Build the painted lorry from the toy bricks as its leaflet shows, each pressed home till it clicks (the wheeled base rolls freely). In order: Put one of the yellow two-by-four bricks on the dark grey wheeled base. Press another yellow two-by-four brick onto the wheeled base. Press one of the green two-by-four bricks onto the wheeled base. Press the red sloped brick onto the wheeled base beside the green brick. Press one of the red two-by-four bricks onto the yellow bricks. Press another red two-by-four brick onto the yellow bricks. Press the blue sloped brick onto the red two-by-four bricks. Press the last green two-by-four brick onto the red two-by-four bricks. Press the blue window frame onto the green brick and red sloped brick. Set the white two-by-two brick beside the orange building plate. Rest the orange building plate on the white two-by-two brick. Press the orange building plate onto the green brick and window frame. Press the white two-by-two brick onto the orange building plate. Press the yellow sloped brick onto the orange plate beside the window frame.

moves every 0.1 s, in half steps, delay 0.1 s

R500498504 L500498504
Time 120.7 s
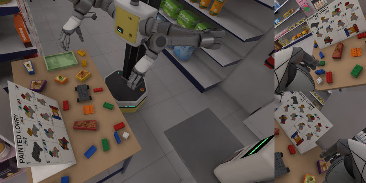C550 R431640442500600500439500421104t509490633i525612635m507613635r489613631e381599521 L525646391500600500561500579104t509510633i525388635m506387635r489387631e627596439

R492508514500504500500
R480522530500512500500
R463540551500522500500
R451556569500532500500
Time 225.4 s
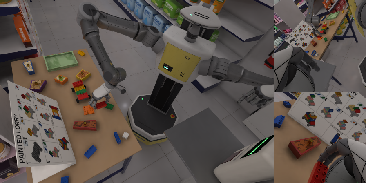C550 R475693377500600500413500450057t513515634i525588635m507588635r489546561e453595448 L658620350500600500600500492055t511498634i516400636m507453580r489456571e739622382

R405478575t502537491e498494632
R407480577502502500500t502537491e506500628
R409480577t502537491e514502618
R417490571t502537491i499480497
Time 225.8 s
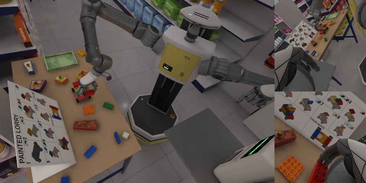C550 R455689394501600501413501451057t513515634i525588635m507588635r489546560e453594478 L658620350500600500600500492055t511498634i516400636m507453580r489456571e739622382

R429502561t502537491
R453512541t502537491
R478514520t502537491
R492510508t502537491
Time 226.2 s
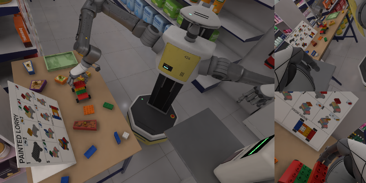C550 R439689407501600501413501451057t513515634i526588635m507588635r489546560e456595495 L658620350501600500600499492055t511498634i516400636m507453580r489456571e739622382

Rt502537490
Rt502537490
Rt502537491
R502498500t502537491
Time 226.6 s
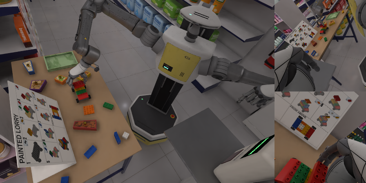C550 R438690408500600501413501451057t513515634i526588635m507588635r489546560e456596496 L658620350501600500600499492055t511498634i516400636m507453580r489456571e739622382

Rt502537491
R502498500t501537491
R504498498t501537491
Rt501537491
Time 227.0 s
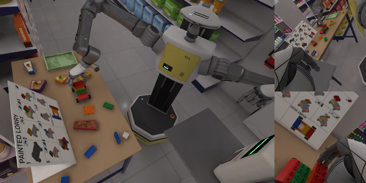C550 R438690408500600501413501451057t513515634i526588635m507588635r489546560e456596496 L658620350501600500600499492055t511498634i516400636m507453580r489456571e739622382

Rt501537490
Rt501537490
Rt501537490
R500502502t501537491
R500512502t501537491
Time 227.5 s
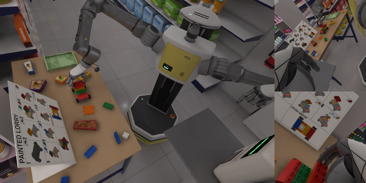C550 R439690407500600501413501451057t513515634i526588635m507588635r489546560e456596495 L658620350501600500600499492055t511498634i516400636m507453580r489456571e739622382

R498520504t501537491
R498518506t501537491
R498512508t501537491
R498508506t501537491
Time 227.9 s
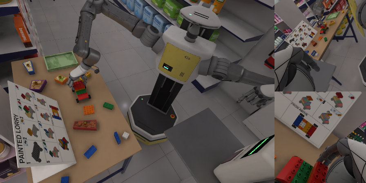C550 R438694408500600501413501451057t513515634i526588635m507588635r489546560e455597494 L658620350501600500600499492055t511498634i516400636m507453580r489456571e739622382

R498508506t501537491
R500508504t501537491
R500506502t501537491
R500506500t501537491
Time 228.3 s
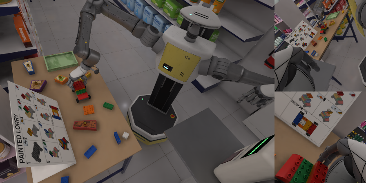C550 R438696409500600501413501451057t513515634i526588635m507588635r489546560e455597494 L658620350501600500600499492055t511498634i516400636m507453580r489456571e739622382

R502508500t501537491
R502508502t501537491m500482497
R500514502t501537491
R500524502t501537491
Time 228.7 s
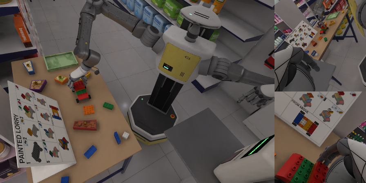C550 R438697408500600501413500451057t513515634i526588635m507588635r489546560e454597493 L658620350500600500600500492055t511498634i516400636m507453580r489456571e739622382

R500530504t501537491
R500530504t501537491
R498532506t503537491m499482496
Rt503537491
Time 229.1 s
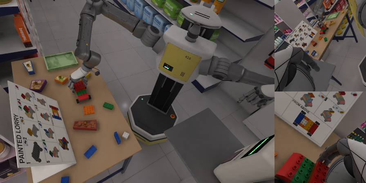C550 R438698408499600500413500451057t513514634i526587635m507588635r489546560e454598491 L658620350500600500600500492055t511498634i516400636m507453580r489456571e739622382

Rt503537491
Rt503537491
Rt503537491
Rt503532493i498484498m499485497
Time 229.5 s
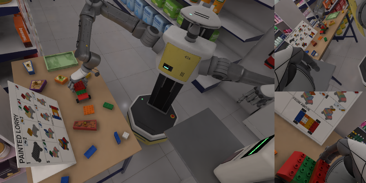C550 R438700408500600501413500451057t513514634i526587635m507588635r489546560e453598490 L658620350500600500600500492055t511498634i516400636m507453580r489456571e739622382

R500508506500500498500t501514499i499493500m500494499
R500502506t500499500i501500500m500500501
R500502504i501500500m501500500
Ri500501500m500501500
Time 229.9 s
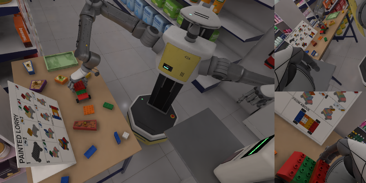C550 R438700408500600500413500451060t512512634i526588635m507589635r489546560e454598491 L658620350501600500600499492055t511498634i516400636m507453580r489456571e739622382

Rt500500499
Rt500499500i499502500m500502500
Rt499494500i500505500m500505500r500499502
Rt499492500i499510500m499510500r500499506
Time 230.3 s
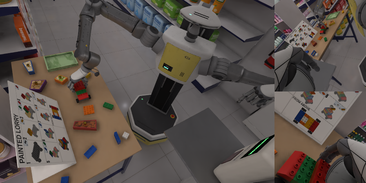C550 R438701408500600501413501451064t512511633i526590635m507591635r489546560e454598491 L658620350501600500600499492055t511498634i516400636m507453580r489456571e739622382

R500498504t499491500i500510500m499511500r500499507
Rt499495500i500505500m500506500r500499506
R500498504m500501500r500499505
Rm500498500r500499504
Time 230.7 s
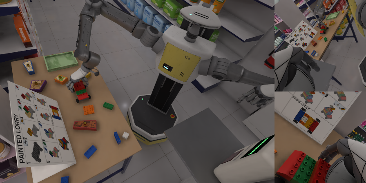C550 R438701409501600501413501451083t511502633i526600635m507602635r489545568e454598491 L658620350501600500600499492055t511498634i516400636m507453580r489456571e739622382

Rr500499503
hold
R500494500t500501500
R502478498
R506462488500498500500
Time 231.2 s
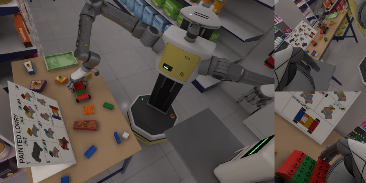C550 R438700409501600501413501451082t511502633i526600635m507600635r489543571e454598492 L658620350501600500600499492055t511498634i516400636m507453580r489456571e739622382

R515452466500494500500
R527456438500492500500e493482452
R537474409500490500500e487482414
R542490389500486500500e484490392
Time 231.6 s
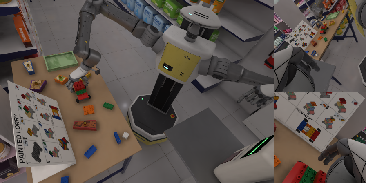C550 R441691401500600501415501448081t511502633i526600635m507600635r489543571e454596488 L658620350501600500600499492055t511498634i516400636m507453580r489456571e739622382

R544502385500484500500e490498382
R546508387498486500500e496502382
R546508387498486500500e504508380
R546510387498484500500e510510386
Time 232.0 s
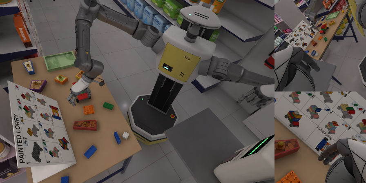C550 R450691376501600501421501439081t511502633i526600635m507600635r489543571e452594463 L657620350501600500600499492055t511498634i516400636m507453580r489456571e739622382

R544510385498484500500
R542506385496486502500
R542506385496486500500
R540506385498484500500
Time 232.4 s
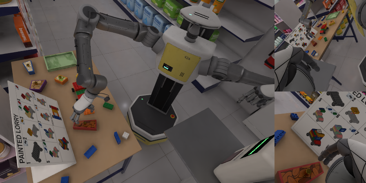C550 R460693350500600501428501431081t511502633i526600635m507600635r489543571e455597439 L658620350501600500600499492055t511498634i516400636m507453580r489456571e739622382

R538506385498484500500
R536508387496486500500
R530514400496488502500
R523520420496490502500
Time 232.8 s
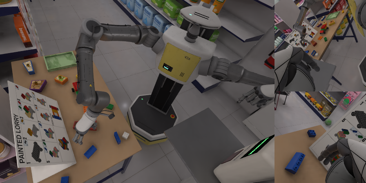C550 R469695324501600501437501423081t511502633i526600635m507600635r489543571e463604418 L658620350501600500600499492055t511498634i516400636m507453580r489456571e739622382

R511522450496492500500
R504520478
hold
R498500502
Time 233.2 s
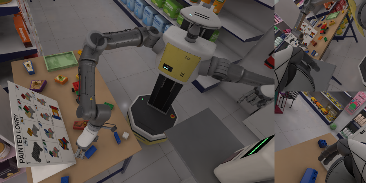C550 R473700311500600501441501419081t511502633i526600635m507600635r489543571e468610408 L658620350501600500600499492055t511498634i516400636m507453580r489456571e739622382

hold
hold
hold
hold
R498500504
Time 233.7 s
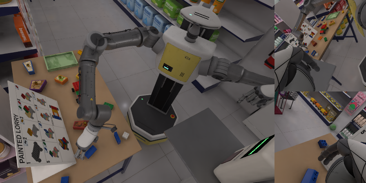C550 R473700311500600500441500419081t511502633i526600635m507600635r489543571e468611408 L658620350500600500600500492055t511498634i516400636m507453580r489456571e739622382

hold
R498498502
hold
hold
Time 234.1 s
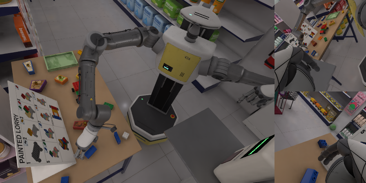C550 R472700311500600500441500419081t511502633i526600635m507600635r489543571e468611408 L658620350501600500600499492055t511498634i516400636m507453580r489456571e739622382

R502518500t500503500i500498500m500499500
R506538498500498500500t501506500i500494500m500495500
R504544498t501507500i500494500
R500536502t501506500i500494500m500495500e510516486
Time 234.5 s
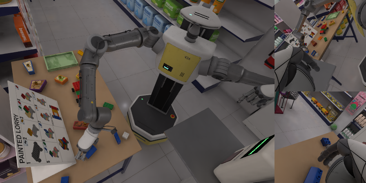C550 R473706310500600500442500419074t511506633i526596635m507597635r489543571e469614407 L658620350501600500600499492055t511498634i516400636m507453580r489456571e739622382

R500524504t501506500i500494500m500495500e508512488
R500512502t501505500i500494500m500495500
Rt501505500i500494500m500495500
Rt500500501i500499500m500495500
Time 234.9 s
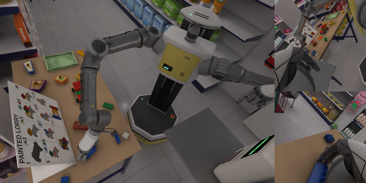C550 R473711310500600500442500419062t512512633i526590635m507591635r489543571e470616405 L658620350500600500600500492055t511498634i516400636m507453580r489456571e739622382

Rm500495500
R500500504t501513499i499494500r500500499
Rt502529495i499487499m500490498r500500497
Rt504539491i498482498m500485496
R498496502500502500500t503536492i498481498m500484496r500500497
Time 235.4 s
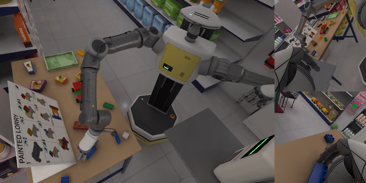C550 R473711310500600500442500419058t513514634i526588635m507589635r489543569e470616405 L658620350500600500600500492055t511498634i516400636m507453580r489456571e739622382

R498480508500506500500t503537491i498479497m499481496r500500497
R494460514500514500500t503537491r500500497
R486448530500530500500t503537491m499482496r500500497
R483448544500544500500t503537491r500501497
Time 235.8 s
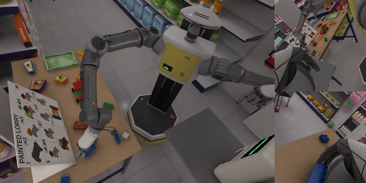C550 R472706312500600499435500424057t513514634i526588635m507588635r489543566e469613406 L658620350501600500600499492055t511498634i516400636m507453580r489456571e739622382

R479456550502552500500t503537491r500501497
R479466552502554500500t503537491r500501497
R479474552502554500500t503537491r500501498
R477478552502554500500t503537491r500501498
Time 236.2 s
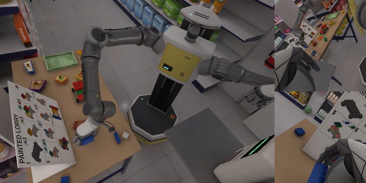C550 R468697323500600499411500454057t513514634i526588635m507588635r489545562e469605409 L658620350501600500600499492055t511498634i516400636m507453580r489456571e739622382

R477478552502554500500t503537491r500502499
R477480554502554500500t503537491
R479484554502554500500t503537491
R479484554502554500500t503537491
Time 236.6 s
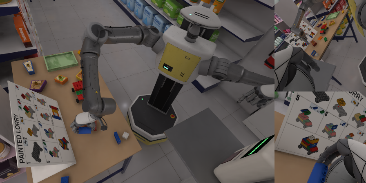C550 R463692334500600499400500494057t513514634i526588635m507588635r489547560e468601411 L658620350501600500600499492055t511498634i516400636m507453580r489456571e739622382

R477484554502554500500t503537491
R477486554502554500500t503537491
R477488556502554500500t503537491
R475488556502554500500t503537491
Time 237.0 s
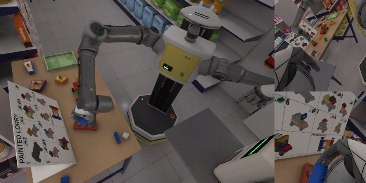C550 R458689346500600499406500534057t513514634i526588635m507588635r489547560e467600413 L658620350501600500600499492055t511498634i516400636m507453580r489456571e739622382

R475490556502554500500t503537491
R477490556502554500500t502537491e490504514
R477490556502554498500t502537491e488506516
R477492558502554498500t502537491e486506520
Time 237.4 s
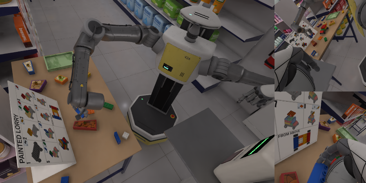C550 R453687358499600499428500569057t513514634i526588635m507588635r489547560e464601417 L658620350500600500600500492055t511498634i516400636m507453580r489456571e739622382

R475494560500554500500t502537491
R475494558500554500500t502537491
R477492560502554498500t502537491
R477494560502554498500t502537491
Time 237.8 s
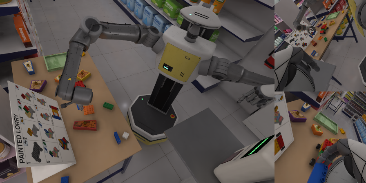C550 R448685370499600499461500592057t513514634i526588635m507588635r489547560e460602423 L658620350500600500600500492055t511498634i516400636m507453580r489456571e739622382

R477496560500554500500t502537491
R477494560500554500500t502537491
R479496560500554498500t502537491
R479496560500552498500t502537491
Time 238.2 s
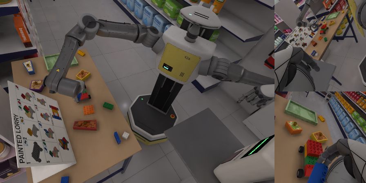C550 R443684383499600500502500600057t513514634i526588635m507588635r489547560e455604433 L658620350500600500600500492055t511498634i516400636m507453580r489456571e739622382

R479496560500552498500t502537491
R481498560500554500500t502537491
R481498560502554500500t502537491
R481500560500552498500t502537491
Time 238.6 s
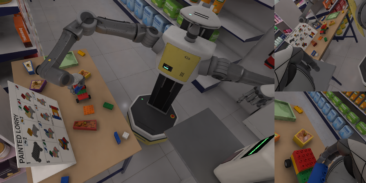C550 R439684396499600500542501591057t513514634i526588635m507588635r489547560e451605445 L658620350500600500600500492055t511498634i516400636m507453580r489456571e739622382

R481502560500552498500t502537491e491502558
R481504560500552500500t502537491
R483506556500548500500t502537491
R487510550500542498500t502537491
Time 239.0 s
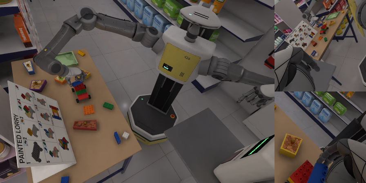C550 R435685409499600501574500567057t513514634i526588635m507588635r489547560e449606459 L658620350501600500600499492055t511498634i516400636m507453580r489456571e739622382

R491516534500530500500t502537491
R496518520500516500500t502537491
R500510510498508500500t501537491
Rt501537491
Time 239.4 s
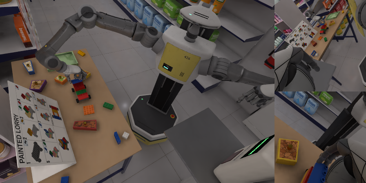C550 R433688415500600501586500551057t513514634i526588635m507588635r489547560e448608467 L657620350501600500600499492055t511498634i516400636m507453580r489456571e739622382

Rt501537491
R500498500500498500500t501537491
Rt501537491
Rt501537491
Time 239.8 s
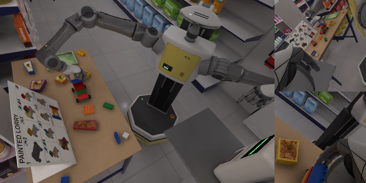C550 R433688415500600500586500551057t513514634i526588635m507588635r489547560e448608468 L658620350501600500600499492055t511498634i516400636m507453580r489456571e739622382

R502498502t501537491
Rt501537491
R504498502t501537491
R506502500t501537491
R506506500t501537491i499480497
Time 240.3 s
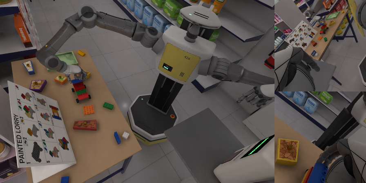C550 R433688415500600500586500551057t513514634i526588635m507588635r489547560e448608468 L658620350501600500600499492055t511498634i516400636m507453580r489456571e739622382

R504512500t501537491
R502514502t501537491
R502510502t501537491
R502508502t501537491
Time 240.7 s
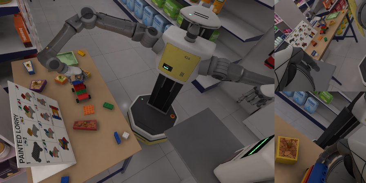C550 R434691415500600500586500551057t513514634i527588635m507588635r489547560e448609467 L658620350501600500600499492055t511498634i516400636m507453580r489456571e739622382

R500506502t501537491
R500506502t501537491
R500510502t501537491
R500516502t501537490
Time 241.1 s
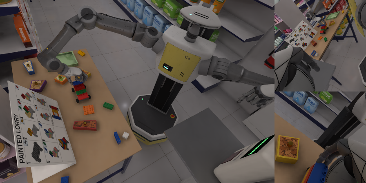C550 R434692415500600500586500551057t513514634i527588635m507588635r489547560e448610467 L658620350501600500600499492055t511498634i516400636m507453580r489456571e739622382

R500524502t501538490
R500532502t503538491i498481497
R498536504t503538491
R496536506t503538491
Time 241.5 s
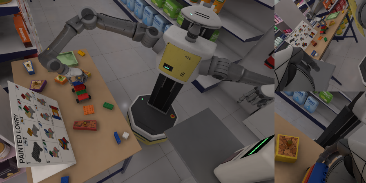C550 R434694415499600500586501551057t513513634i526587635m507587634r489547560e448610467 L658620350500600500600500492055t511498634i516400636m507453580r489456571e739622382

Rt503538491
Rt503538491
Rt503538491
Rt503538491
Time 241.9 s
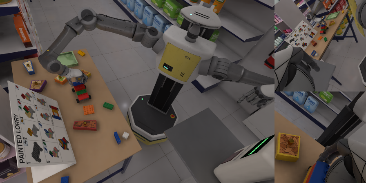C550 R434695415500600500586500551057t513513634i526586635m506587634r489547560e448611466 L658620350500600500600500492055t511498634i516400636m507453580r489456571e739622382

Rt503531494i498485498m500487497
R498510504t501512499i499494500m500495500
R498502504t500499500i501500500m500500501
R498500502i500501500m500501500
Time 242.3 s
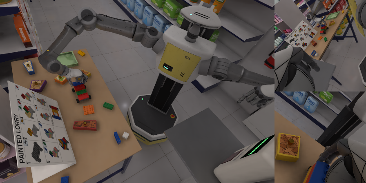C550 R434695415500600500586500551059t512513634i526587635m507588634r489547560e448611466 L658620350500600500600500492055t511498634i516400636m507453580r489456571e739622382

hold
Rt500499500i499500500
R502500502t500498500i500501500m500501500
Rt499493499i500506500m500506500r500499503
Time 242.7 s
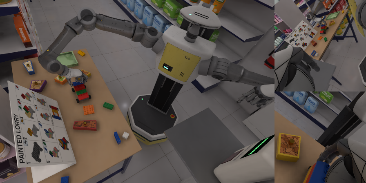C550 R434695415500600500586500551062t512511634i526589635m507590634r489547560e448611466 L658620350501600500600499492055t511498634i516400636m507453580r489456571e739622382

Rt499492500i500510500m500511501r500498506
Rt499492500i500510500m500511500r500497507
Ri500505500m500506500r500498506
Rt500499500m500501500r500499505
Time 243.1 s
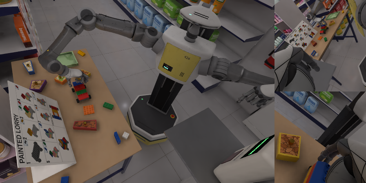C550 R434696415500600500586500551082t511502633i526600635m507601635r489544567e448611467 L657620350501600500600499492055t511498634i516400636m507453580r489456571e739622382

R502488502m500498500
R502472500500498500500
R506456494500488500500
R514446488500476500500e506470488
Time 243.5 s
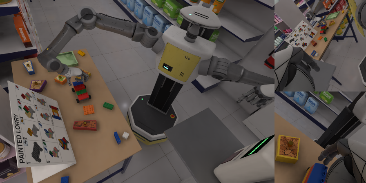C550 R434692415500600500585500553082t511502633i526600635m507600635r489543571e448610467 L657620350501600500600499492055t511498634i516400636m507453580r489456571e739622382

R522452482500464500500
R530466476500456500500
R534480473502452500500
R536490473502450500500
